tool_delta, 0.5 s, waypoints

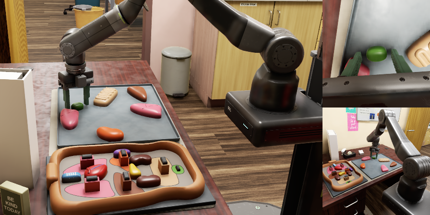R -264 623 1344, 0 100 0, 79 0 62, 62. Camera 1401, 2 42 91, 100 -5 0

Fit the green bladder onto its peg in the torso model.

R500501505500500500460
